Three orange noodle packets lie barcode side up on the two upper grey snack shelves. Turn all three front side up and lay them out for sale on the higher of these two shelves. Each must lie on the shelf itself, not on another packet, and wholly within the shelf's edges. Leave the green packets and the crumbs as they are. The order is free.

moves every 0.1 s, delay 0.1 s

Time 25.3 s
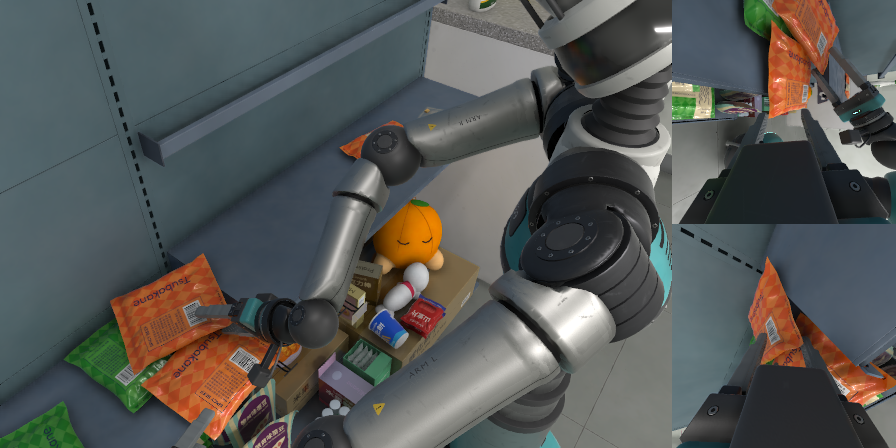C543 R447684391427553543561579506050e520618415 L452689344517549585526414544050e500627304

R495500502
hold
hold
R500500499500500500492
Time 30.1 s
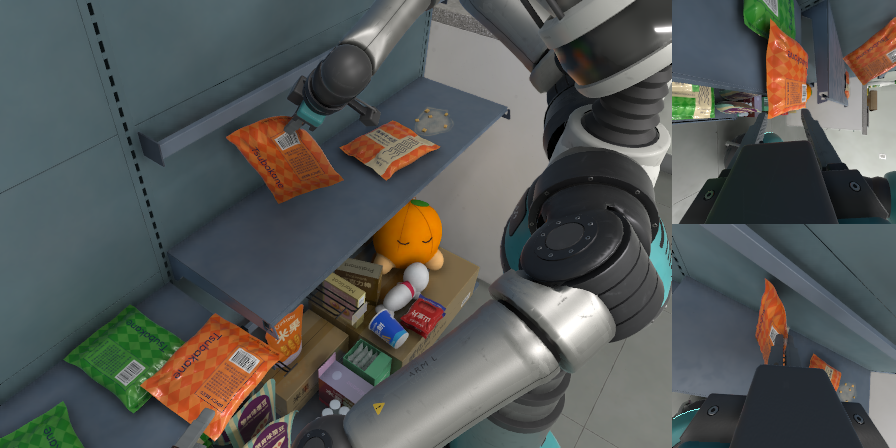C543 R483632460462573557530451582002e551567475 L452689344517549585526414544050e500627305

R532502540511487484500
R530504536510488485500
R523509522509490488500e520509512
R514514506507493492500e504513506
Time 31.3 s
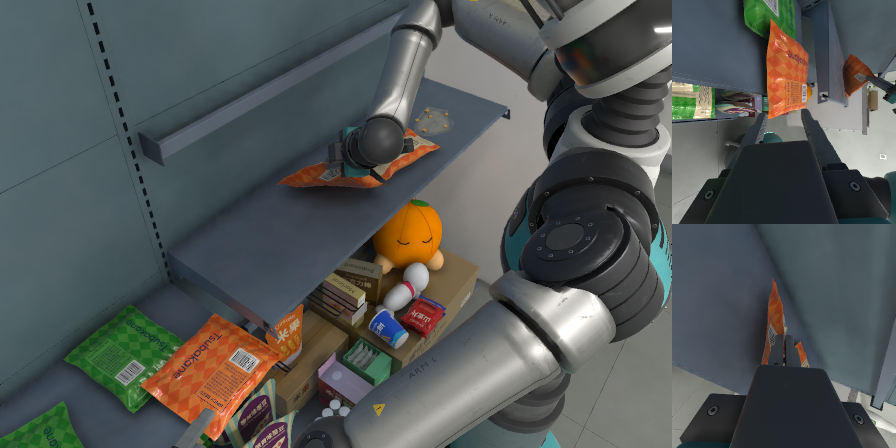C543 R497660460468566568495427568002e538586470 L452689344517550585526414544050e500627304

R499535483
R499529487
R499520492
R499512495
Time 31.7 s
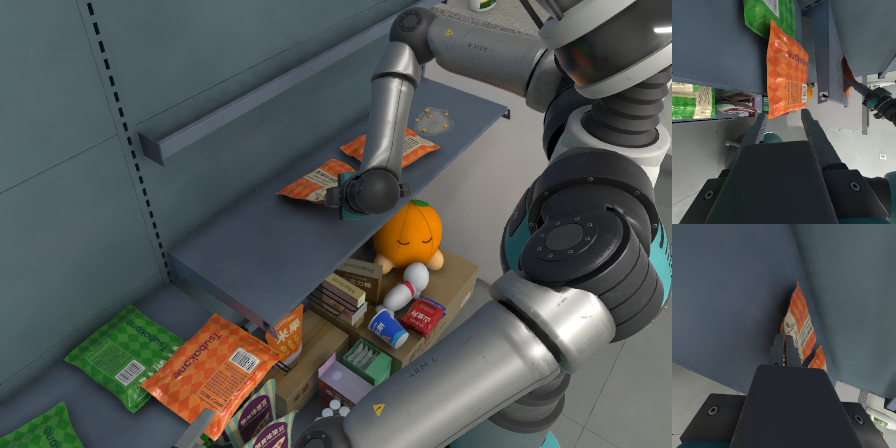C543 R497674453468564570496426567002e531596463 L452689344517550585526414544050e500627304

R500505498500500500500
hold
R500500500
hold
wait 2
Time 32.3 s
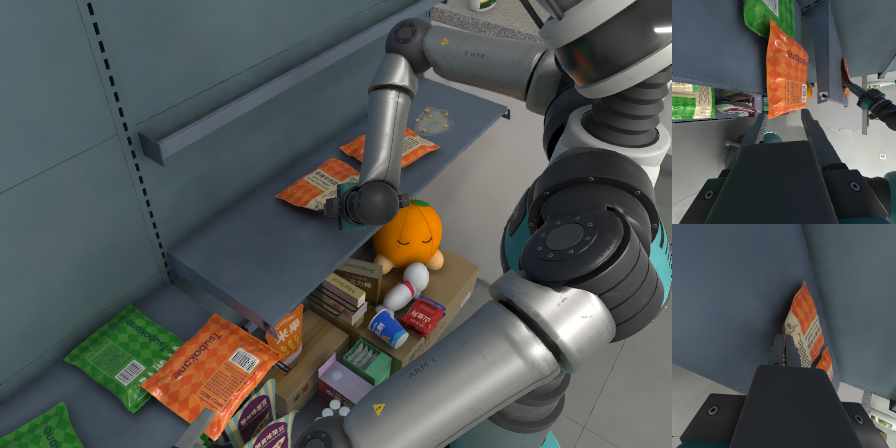C543 R497676452468564570496426567002e531597462 L452689344517549585526414544050e500627304

hold
hold
hold
hold
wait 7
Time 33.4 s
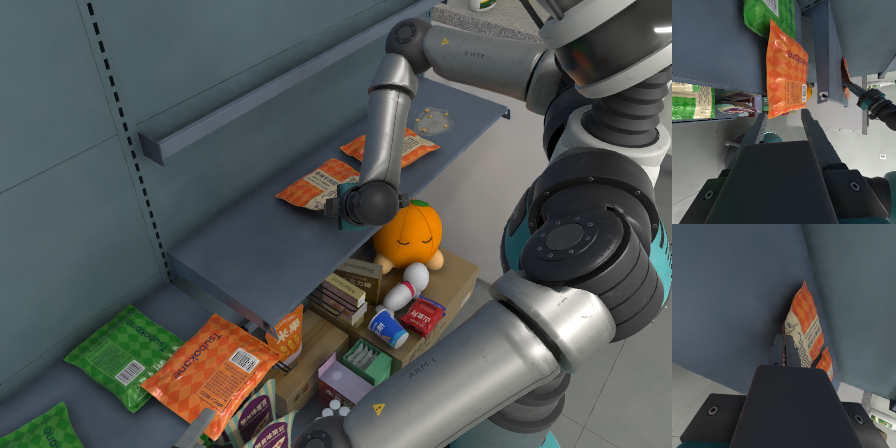C543 R496676452468564570496426567002e531597462 L452689344517549585526414544050e500627304

hold
hold
hold
hold
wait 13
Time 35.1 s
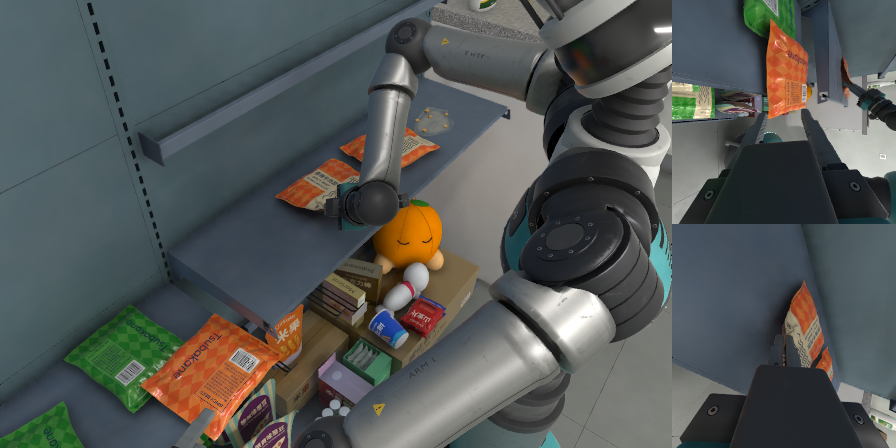C543 R496676452468564570496426567002e531597462 L452689344517549585526414544050e500627304

hold
hold
hold
hold
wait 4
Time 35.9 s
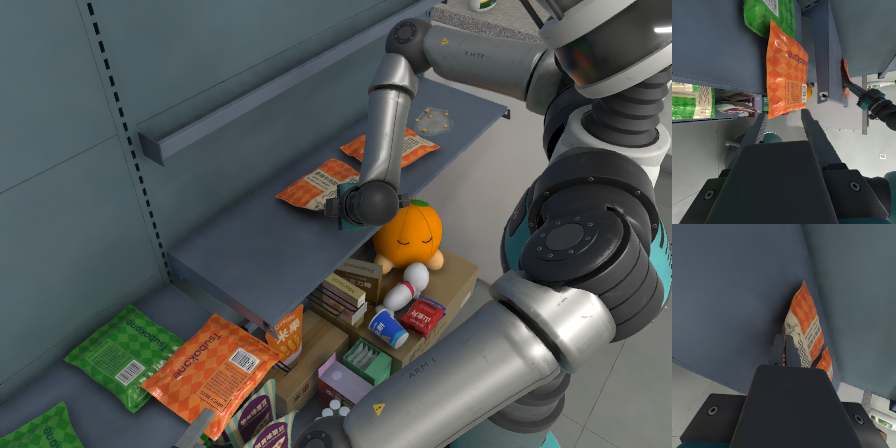C543 R496676452468564570496426567002e531597462 L452689344517549585526414544050e500627304

hold
hold
hold
hold
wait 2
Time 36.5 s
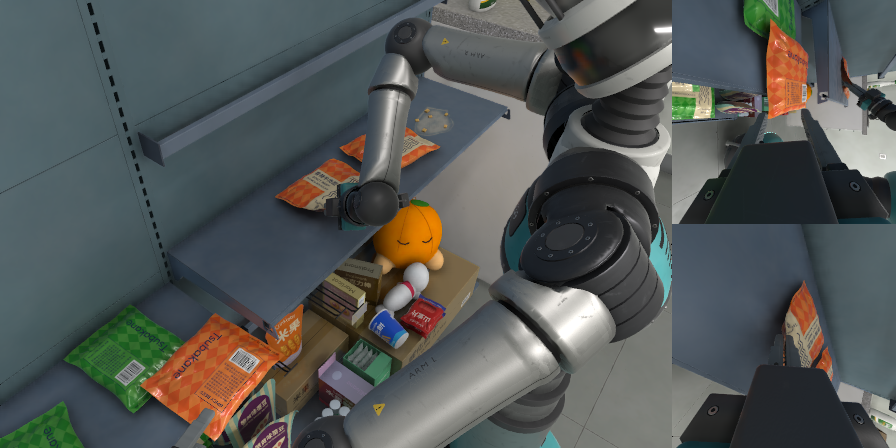C543 R496676452468564570496426567002e531597462 L452689344517549585526414544050e500627304

hold
hold
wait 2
R500500500500500500534
hold
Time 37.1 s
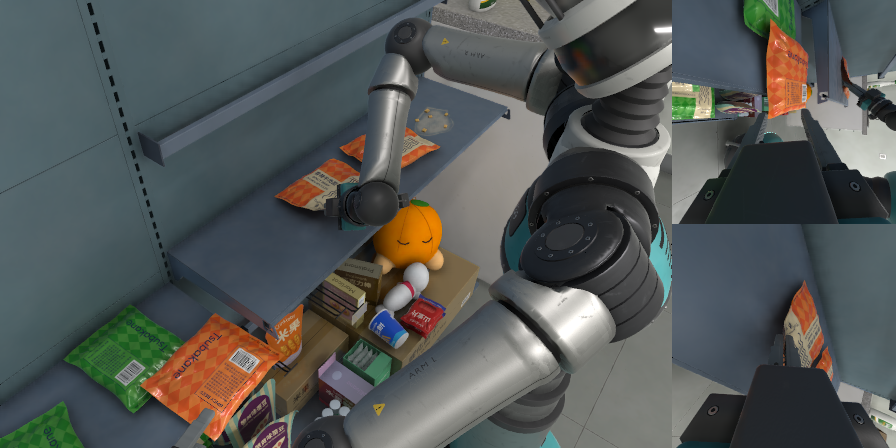C543 R497676452468564570496426567005e531597462 L452689344517549585526414544050e500627304

hold
hold
hold
hold
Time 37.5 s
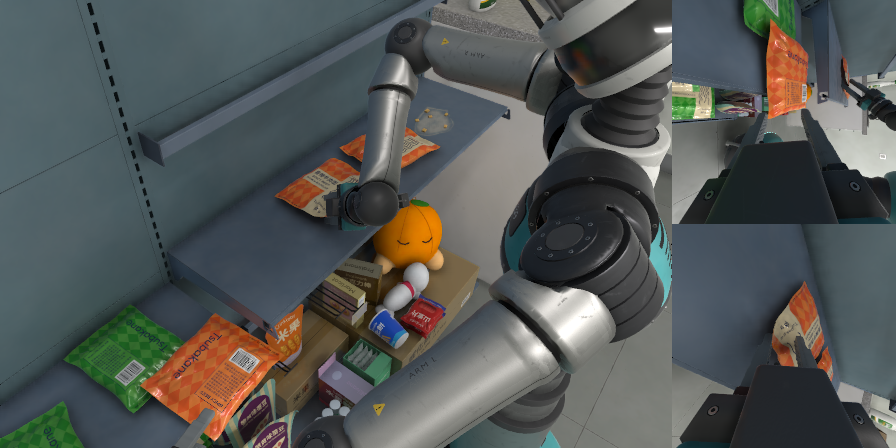C543 R496676452468564570496426567036e531597462 L452689344517549585526414544050e500627304

hold
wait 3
R502498496 L501506501500499500500
R504496491 L502512502500498500500
R507491485499500500500 L504517505500497500500
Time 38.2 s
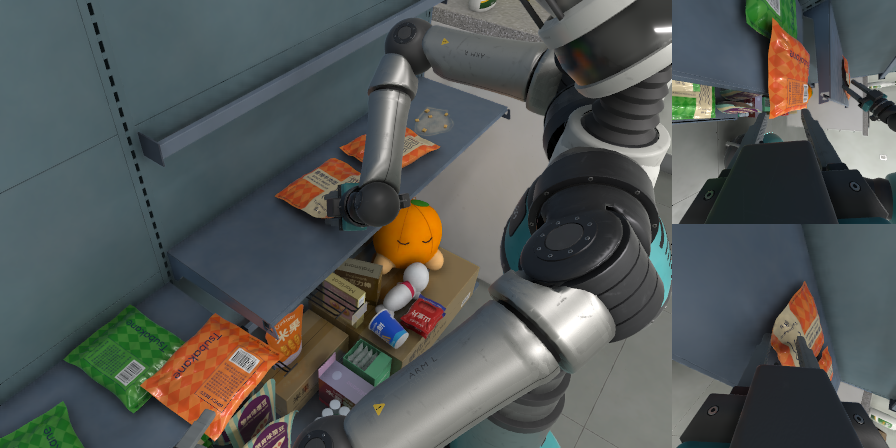C543 R497675451468564570496426567036e530597461 L453692345516549585526414545050e501629305

R510486484498501501500 L505519508500497500500
R511479493495503502500 L505514513500498500500e509511497
R512475506492505502500 L504507517
R516476523490507502500 L505502518
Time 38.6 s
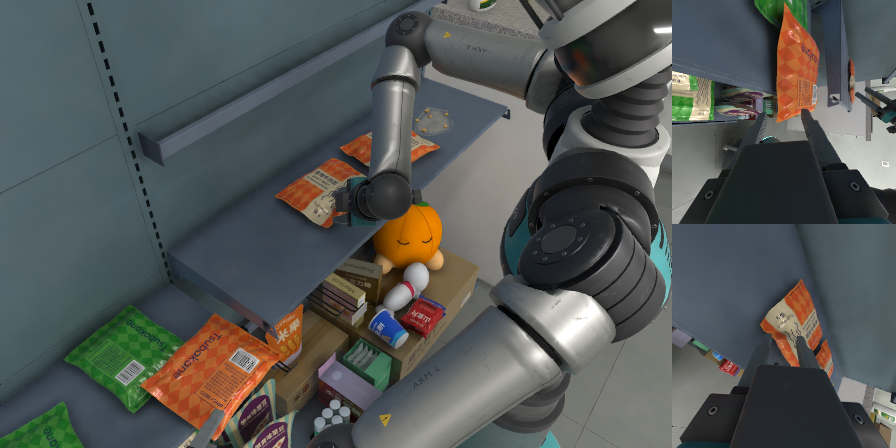C543 R502667448469569566500431572036e533592465 L455697350514549586524414545050e504633304

R520479536490508502500 L505500519
R524482544490508502500 L505500516
R527485547490507502500 L503500511500499500492
R528487548490507502500 L502500505
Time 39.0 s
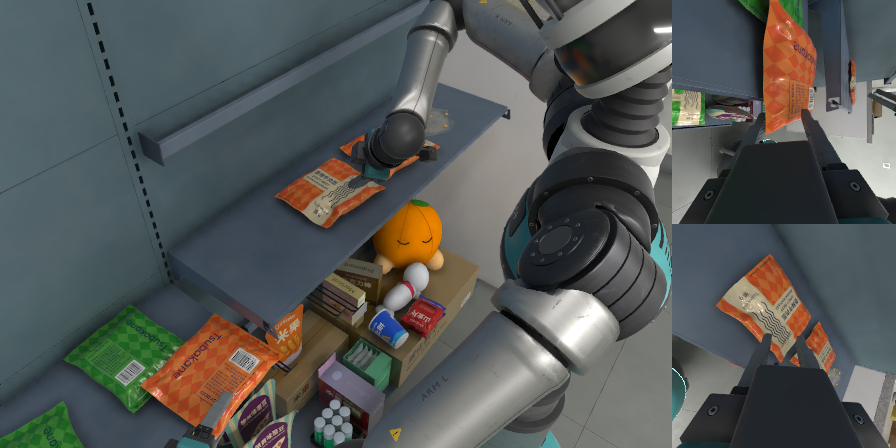C543 R512659466474577558510443581036e558584484 L456698357513550586524414546048e506633301

R528488547491507501500e582507524
R525489542492507501500e575515514 L500500501500500500492
R521490536494506502524
R514493525497504502500 L500500500500501500492
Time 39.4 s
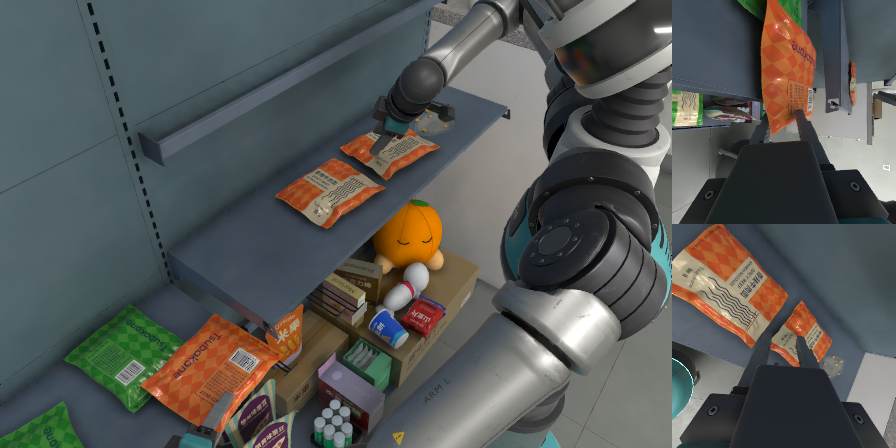C543 R522654483477584549520454587041e590588491 L457698357513549586524414546034e506633300

R508496514499502501500
L499500500500500500492
hold
R500500500 L500500500500500500492
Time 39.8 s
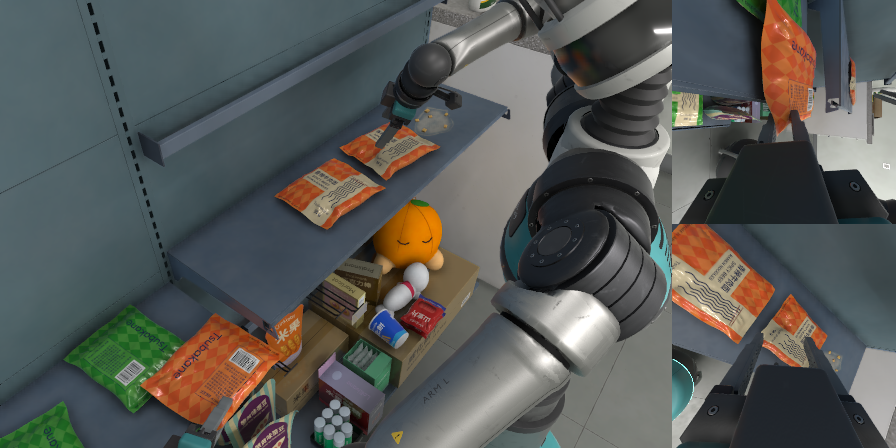C543 R524653487477584549521455587060e595590491 L456697357513550586524414546019e506633301

hold
L500500500500500500495
R500500500
L500500500500500500497
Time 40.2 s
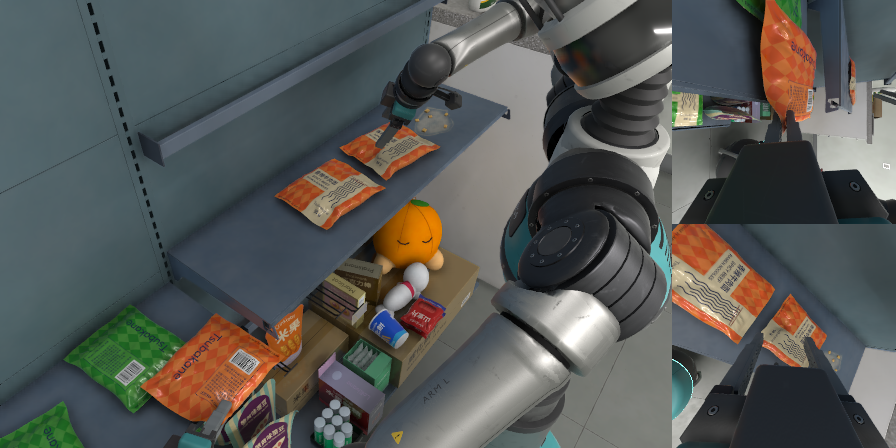C543 R524653487477584549521455587060e595590491 L457697357514549586524414545006e506633301

hold
hold
hold
L500500500500500500497
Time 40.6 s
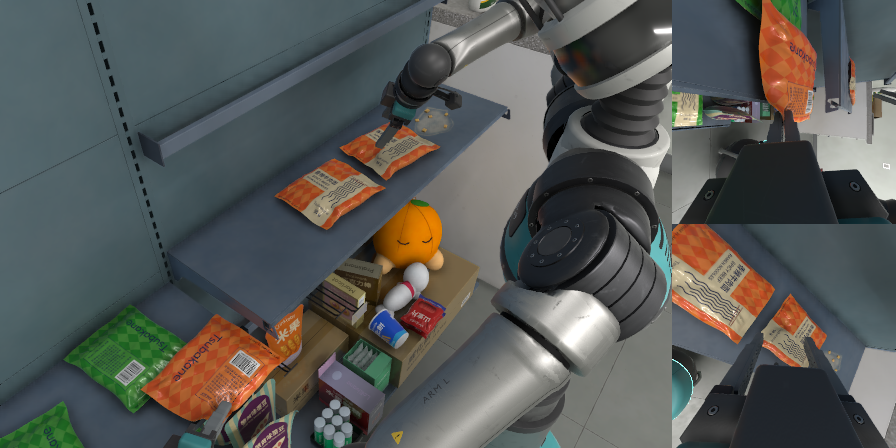C543 R524653487477584549521455587060e595590491 L457697357514549586524414545003e506633301

L500499500
L499494501497500501500
L499486502494500501500
L500474504491500502500
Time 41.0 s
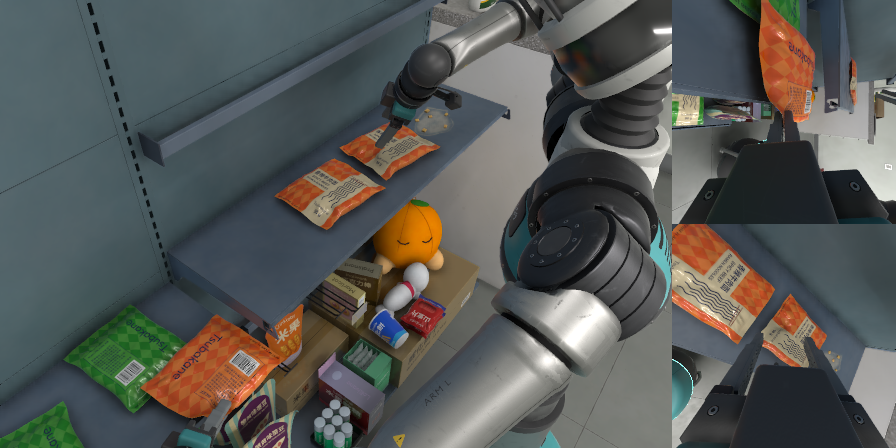C543 R524653487477584549521455587060e595590491 L456695358513553584525417549002e507630297

L500467507489501504500
L500464509490503508500
L498464511493506513500e497473486
L496465514496510517500
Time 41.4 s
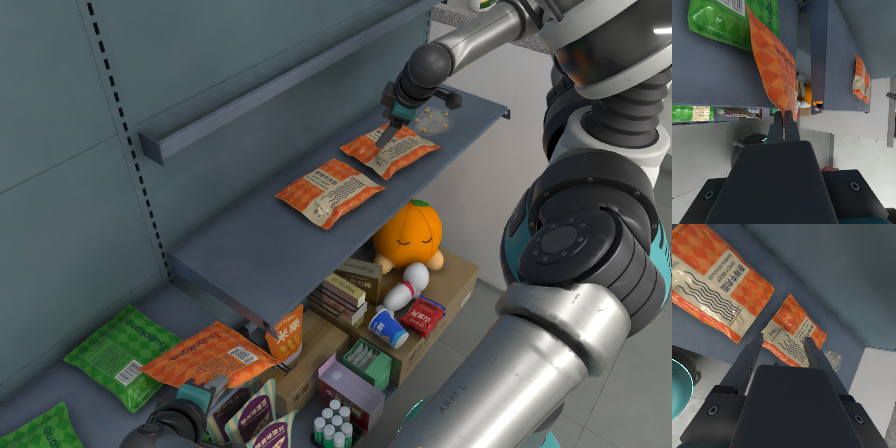C543 R524653487477584549522455587060e595590491 L456680361509566574537428559002e507618287

L495466516499512520500
L494468517500513522500
L494468516499514523500
L493468516499514522500
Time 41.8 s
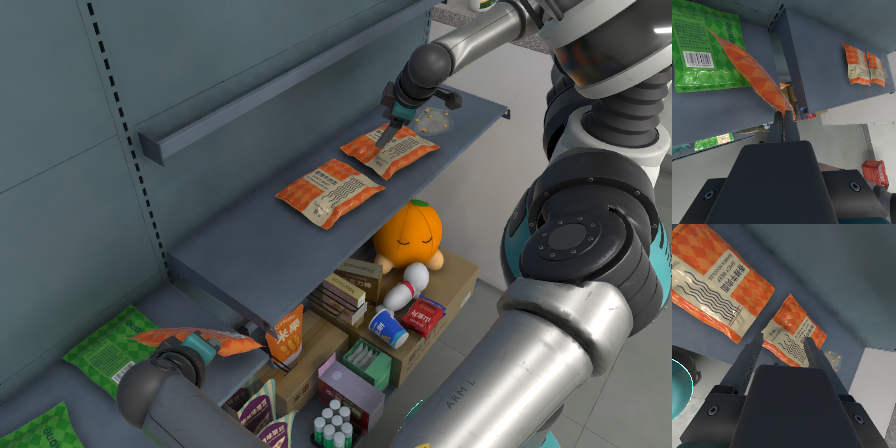C543 R524653487477584549521455587060e595590491 L454666368501570571568447551002e506613286

L494468516498514522500
L494468517498514522500
L494467517498514521500
L494468517497514521500
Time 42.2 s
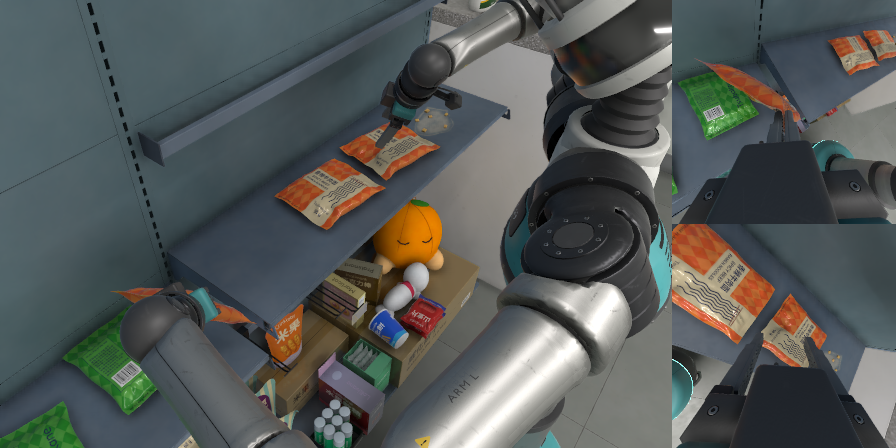C543 R524653487477584549521455587060e595590491 L451652375493572569590475536002e504609287

L494469517496514521500
L495470518496514521500
L498472520496514521500
L502477524495514521500
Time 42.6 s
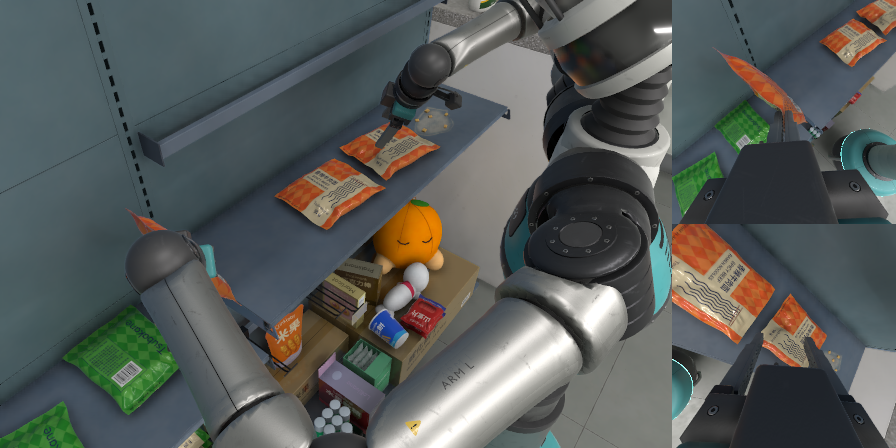C543 R524653487477584549521455587060e595590491 L449639383484573566598507516002e500606291

L505481527494514521500e489492514
L507486530494515521500e488492517
L509489532494515520500
L510493533493514520500
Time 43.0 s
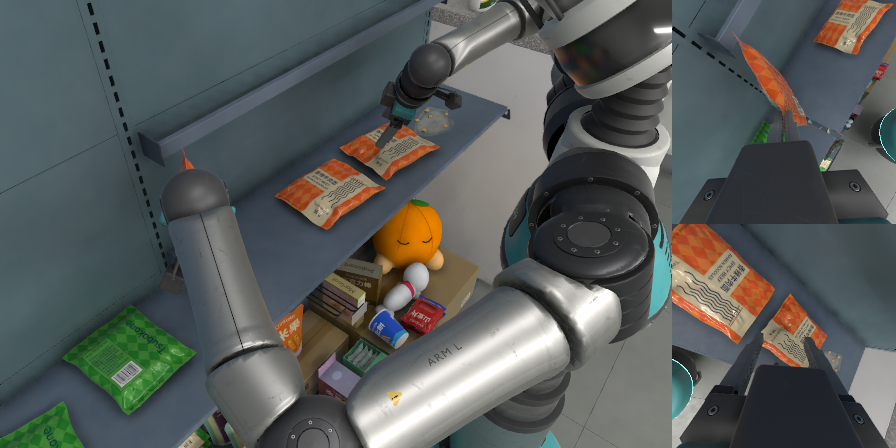C543 R524653487477584549522455587060e595590491 L452632396476573563593537493002e494604299

L510496533492514520500
L510499533492514520500
L510501533492514520500
L510502534491514519500
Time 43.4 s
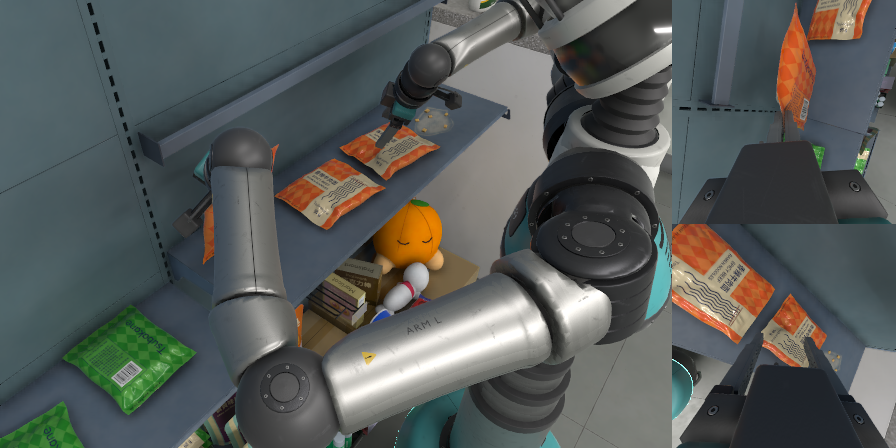C543 R524653487477584549521455587060e595590491 L456632410466573560574560469002e489603310

L510502534490514519500
L510502534490514519500
L510501534490514519500
L510501534489514519500
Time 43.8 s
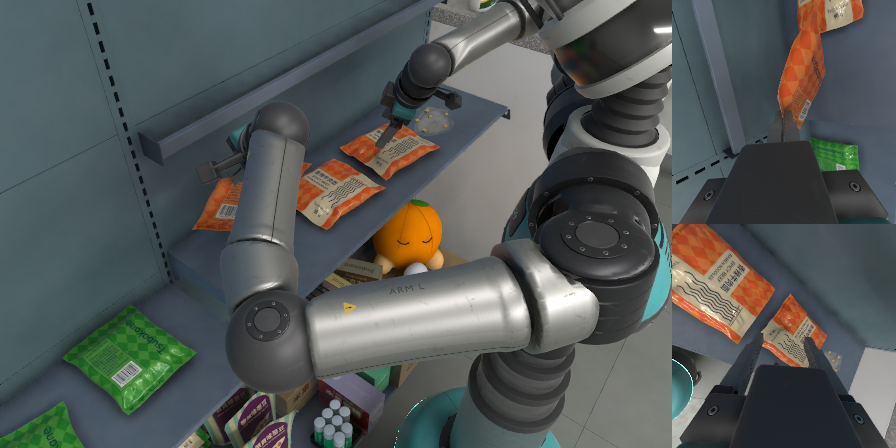C543 R524653487477584549521455587060e595590491 L460632426458571556546570445002e486602325

L510502531489513518500
L509505523491511515500
L507511511494509512500
L503518495498506508500
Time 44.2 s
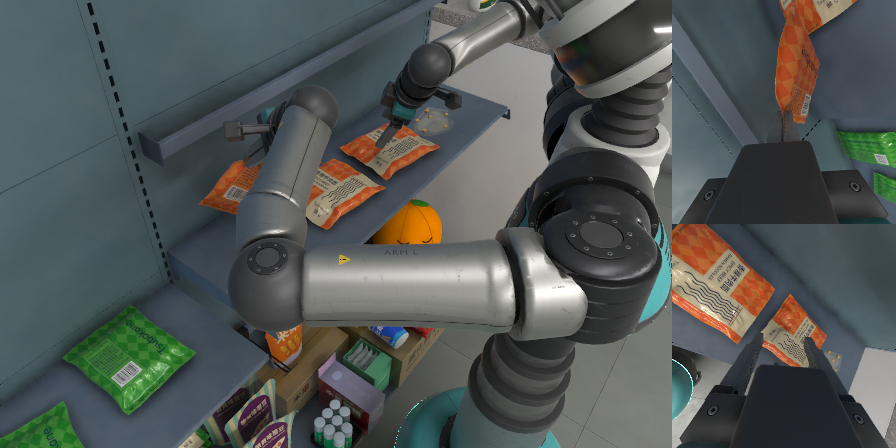C543 R524653487477584549521455587060e595590491 L464635436451569554519569430003e485600337

L501525483501503504500
L499531475502501501500
L500536473503500500500e505518468
L500539473503500500500e508521469
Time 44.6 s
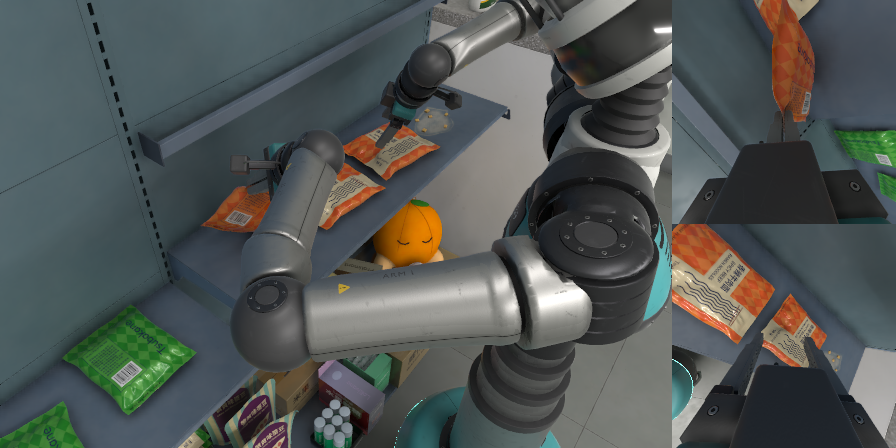C543 R524653487477584549521455587060e595590491 L464648426450565557514571431002e487607325

L500541474503500500500e511524471
L499542477503499501500e512524475
L499541481
L499536484502500500500
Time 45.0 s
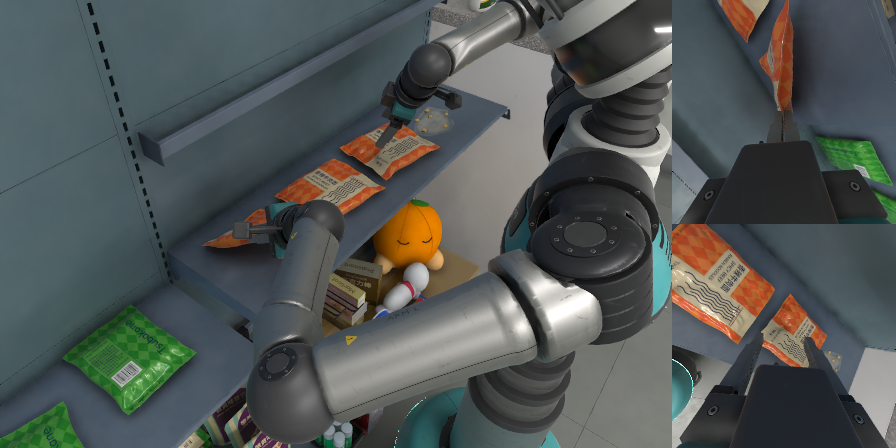C543 R524653487477584549521455587060e595590491 L464665417449563559514574434003e491617315

L500529487
L500520492
L500511497
L500505499
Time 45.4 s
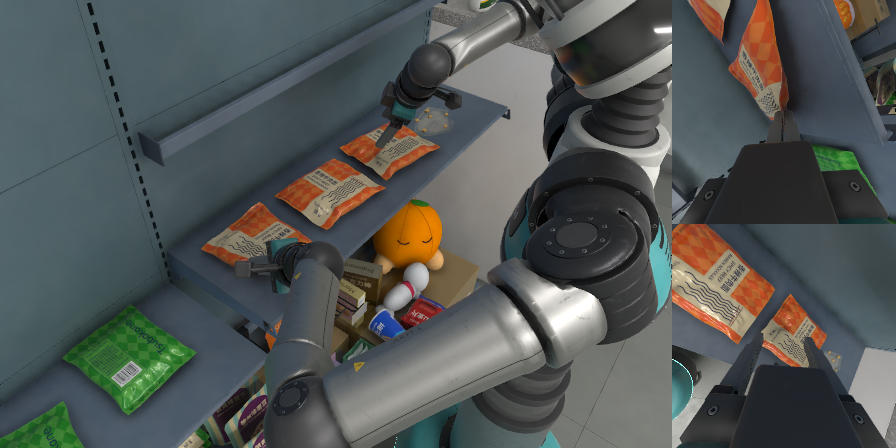C543 R524653487477584549521455587060e595590491 L464675413449562560514575435003e494622311

hold
L500500500
hold
hold
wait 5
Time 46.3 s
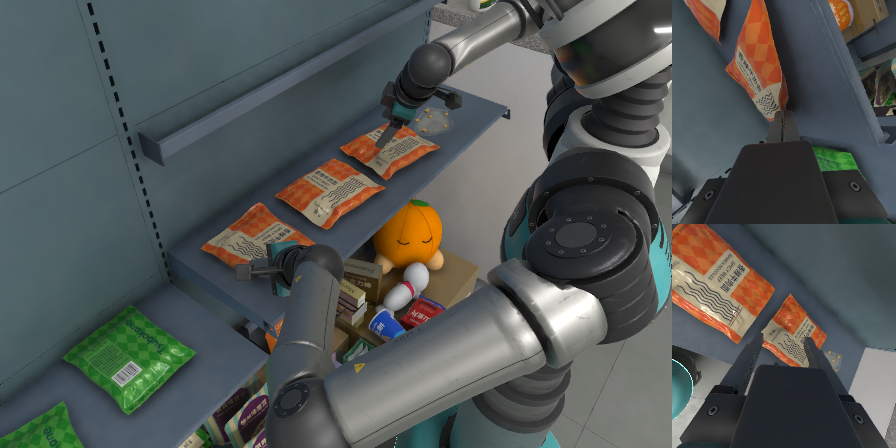C543 R524653487477584549521455587060e595590491 L464675413449562560514574435003e495622311

hold
hold
hold
L500500500500500500534
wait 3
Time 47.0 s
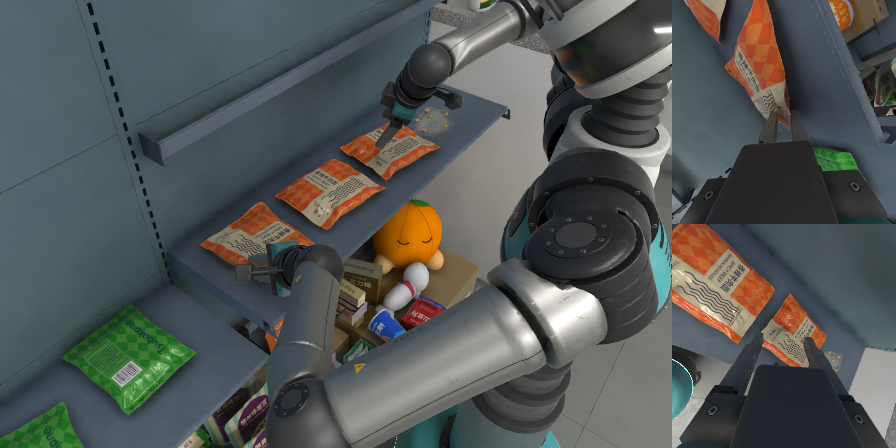C543 R524653487477584549521455587060e595590491 L464675413449562560514574435027e495622311

hold
hold
hold
L502498497
L505496494
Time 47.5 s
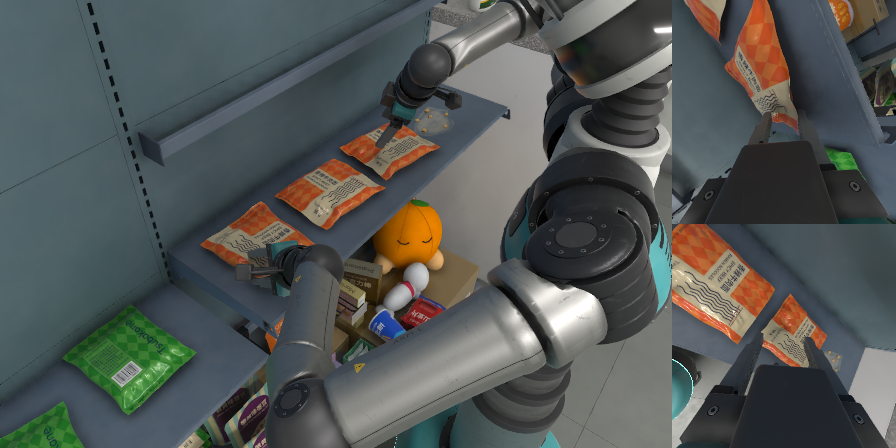C543 R524653487477584549521455587060e595590491 L464675413449562560514574435037e495622311

L509493488
L514489483499500500500
L516480481498500498500
L514472483496500497500
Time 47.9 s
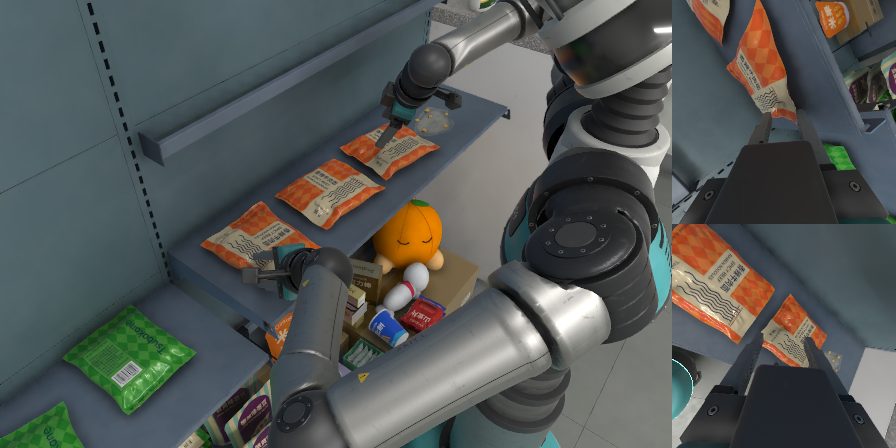C543 R524653487477584549521455587060e595590491 L469671407450563559514574434037e496619304

L511469486494500496500
L508469490494500495534
L505475494495500495500
L503485497497500497500
